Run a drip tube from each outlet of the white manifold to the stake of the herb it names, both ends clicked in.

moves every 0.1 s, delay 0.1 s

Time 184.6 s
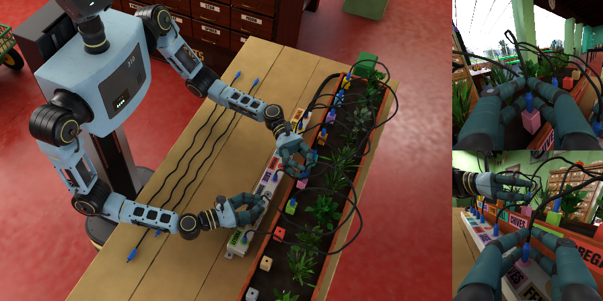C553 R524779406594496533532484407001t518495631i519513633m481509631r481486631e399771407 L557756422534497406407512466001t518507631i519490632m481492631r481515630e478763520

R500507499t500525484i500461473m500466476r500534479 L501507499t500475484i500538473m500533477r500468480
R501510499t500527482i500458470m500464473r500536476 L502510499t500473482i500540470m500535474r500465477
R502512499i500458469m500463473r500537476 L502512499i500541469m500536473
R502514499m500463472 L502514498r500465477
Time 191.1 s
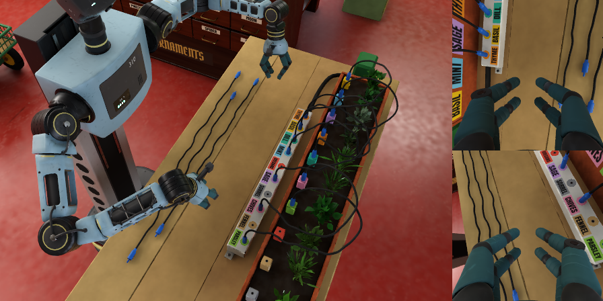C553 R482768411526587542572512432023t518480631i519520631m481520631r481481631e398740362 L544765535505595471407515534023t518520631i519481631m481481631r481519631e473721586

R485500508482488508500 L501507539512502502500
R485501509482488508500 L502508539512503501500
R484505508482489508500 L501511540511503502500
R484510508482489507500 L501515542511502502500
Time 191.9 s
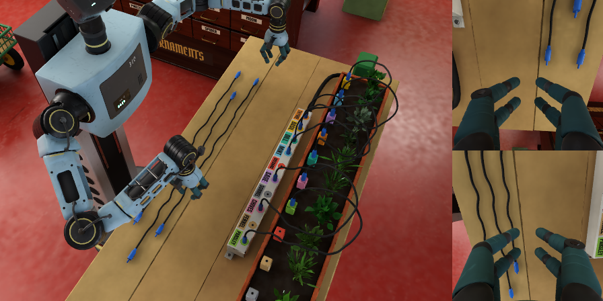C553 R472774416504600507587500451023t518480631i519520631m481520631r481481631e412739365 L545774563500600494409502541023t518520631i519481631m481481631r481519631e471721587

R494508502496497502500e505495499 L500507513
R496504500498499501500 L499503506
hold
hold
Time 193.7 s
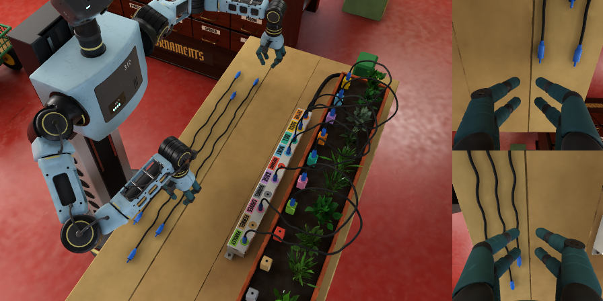C553 R464777411501600501589500454023t518480631i519520631m481520631r481481631e408737358 L540778562499600498409500541023t518520631i519481631m481481631r481519631e465721580

B487460501
B491473500
hold
hold
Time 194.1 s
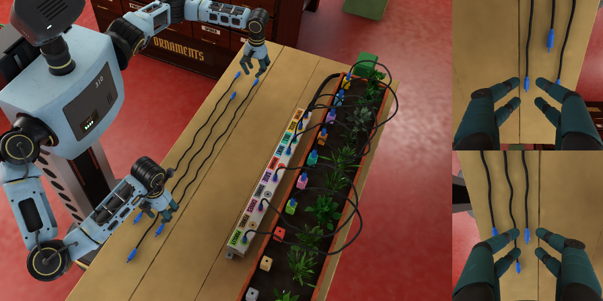C553 R450777397501600502589499454023t518480631i519520631m481520631r481481631e396737345 L525776548499600499409500541023t518520631i519481631m481481631r481519631e452720568

hold
hold
hold
hold
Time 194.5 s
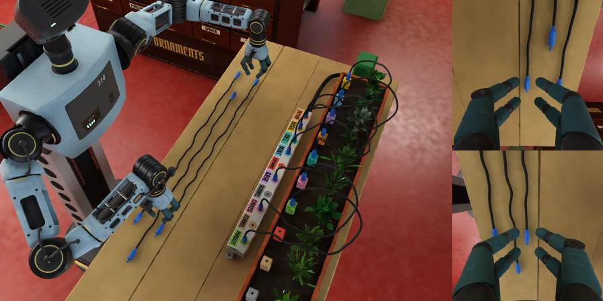C553 R452777398501600501589500454023t518480631i519520631m481520631r481481631e396737346 L527777550499600498409500541023t518520631i519481631m481481631r481519631e452720568

hold
hold
hold
hold
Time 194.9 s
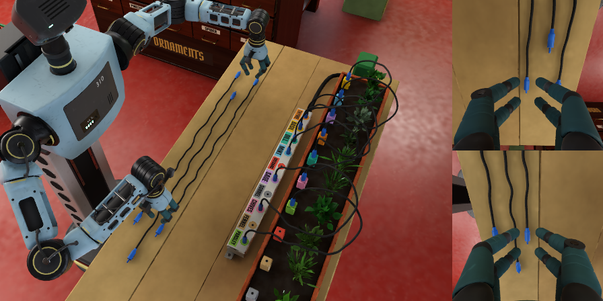C553 R451777398501600501589500454023t518480631i519520631m481520631r481481631e396737345 L526777549499600498409500541023t518520631i519481631m481481631r481519631e452720568

hold
R498511499500499500500 L498510499500501500500
R498523499500498500500 L498523499500502500500
R497532499500497500500 L498532498500503499500
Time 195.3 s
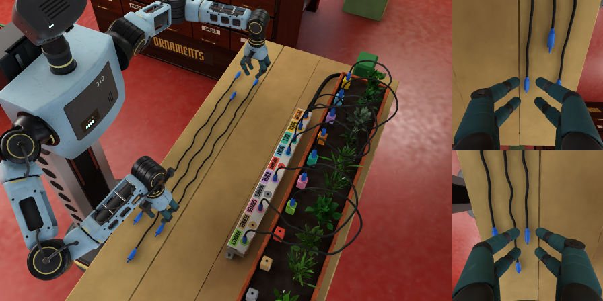C553 R451778398501600501589500454023t518480631i519520631m481520631r481481631e395737345 L526778549499600498409500542023t518520631i519481631m481481631r481519631e452720568

R497534498 L498533498500504499500
R497529498501498500500 L498528498
R498523499 L499521499
R498517500 L499516499e504500498
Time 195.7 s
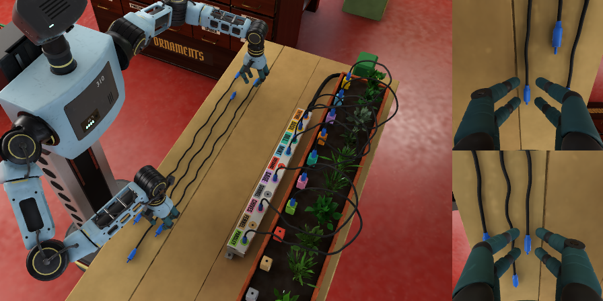C553 R451789397501600501590500457023t518480631i519520631m481520631r481481631e393740346 L526789549499600498411500545023t518520631i519481631m481481631r481519631e452722567

R499513500 L499512499
R499509500 L499509500
R499507500 L498506500
L498503500
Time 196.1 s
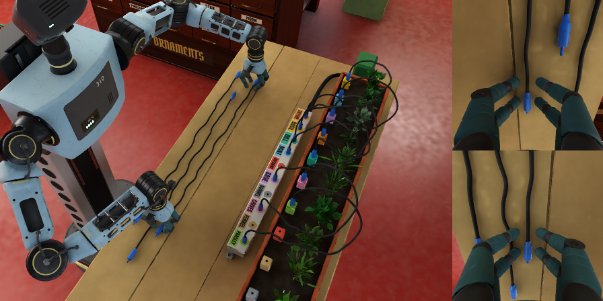C553 R450794397500600502590500457023t518480631i519520631m481520631r481481631e391742347 L526794548499600498411500545023t518520631i519481631m481481631r481519631e453722566

hold
hold
hold
Rt500505500i500496500m500496500r500504500 Lt500495500i500505500m500505500r500496500
hold
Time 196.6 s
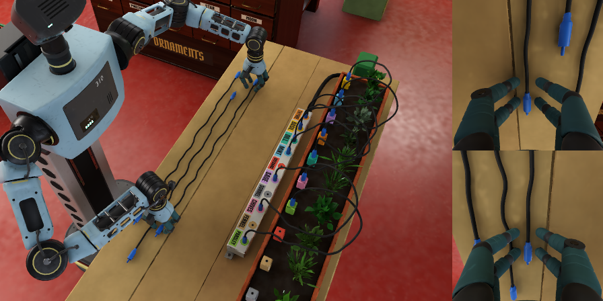C553 R450794397501600501590500457023t518480631i519520631m481520631r481481631e392742347 L526794548500600498411500545023t518520631i519481631m481480631r481519631e453722566

Rt500505500i500496500 Lt500494500i500505500
Rt500505500i500496500m500496500r500504500 Lt500494500i500505500m500505500r500496500
Rt500505500i500496500m500496500r500504500 Lt500494500i500505500m500505500r500496500
Rt500505500i500496500r500499500 Lt500494500i500505500m500505500r500496500
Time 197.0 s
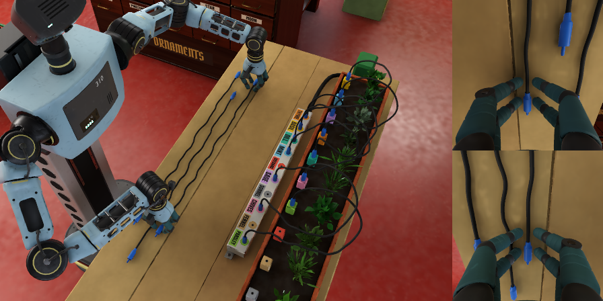C553 R450794397500600501590500457013t518486631i519516631m481518631r481482631e392742347 L526794548500600498411501545011t518513631i519486631m481484631r481515631e453722566

Rt500505500i500496500m500496500r500499500 Lt500494500i500505500m500505500r500496500
Rt500505500i500496500m500496500 L498502500t500494500i500505500m500506500r500501500
Rt500505500i500496500 Lt500494499i500506499m500501499r500501500
Rt500505500i500495500m500501500 Lt500492499i500507499
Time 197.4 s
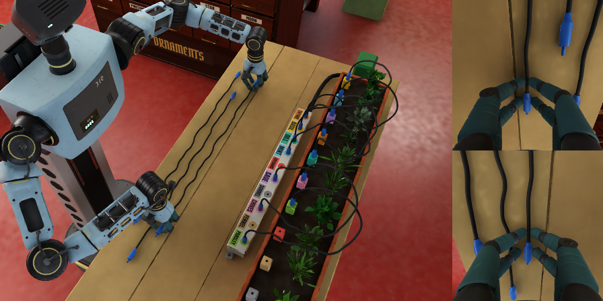C553 R450794397501600501590500457004t518492631i519512631m481515631r481481631e392742347 L526794548500600498411501546002t518508632i519489632m481486632r481513631e453722566

Rt500506500 Lt500494497i500508497m500507497r500493498
Rt500504498i500495498m500497499r500503499 Lt500490495i500516493m500515495r500486495
Rt500509495i500487494m500488496r500511496 Lt500485492i500523488m500521491r500479491
Rt501513492i500479490m500481492r500518493 Lt500484492i500523488m500521491
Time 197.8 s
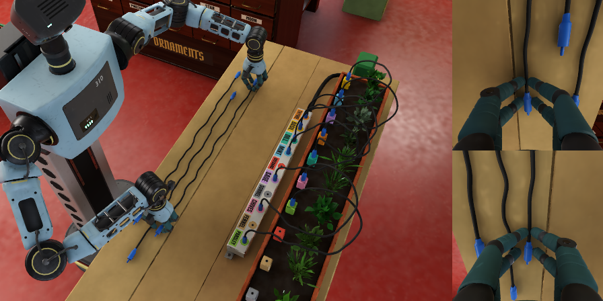C553 R450794397501600502590500457002t518494632i519512632m481515631r481482631e391742347 L526794548500600498411501545002t518507632i519489632m481487631r481513631e454722566

R500502499t501515492i500478489m500482492r500518493 L499501499
R500498500 L499498499r500480491
R500490501 L498490498
R501479503 L497479497
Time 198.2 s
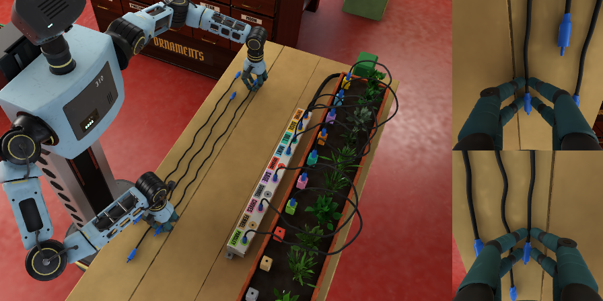C553 R450794397501600502590500457002t518493631i519511631m481510630r481486629e391742347 L526794548499600498411500545001t518507632i519490632m481488631r481512631e454722566

R500472504 L496471495
R500473504 L495471495
R500480503 L496479496
R500489502 L497488498
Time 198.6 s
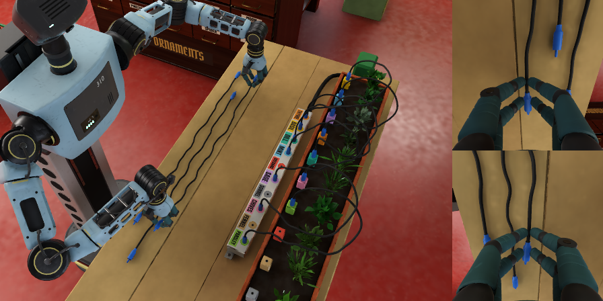C553 R451787398501600502590500457002t518493631i519511631m481510630r481487630e394740347 L525786547500600498411500545001t518507632i519489632m481488631r481512631e452721567

hold
R499499500
hold
hold
hold
